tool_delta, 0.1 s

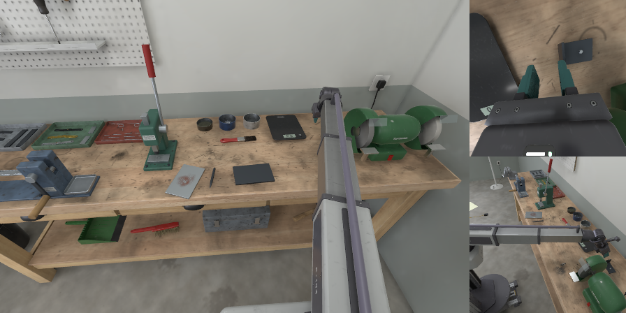R 427 578 909, 15 88 45, 99 -15 -5, 36. Base. Camera 654, 0 68 73, 100 0 0

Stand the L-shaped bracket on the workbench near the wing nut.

R515527504486504492500 B500500500
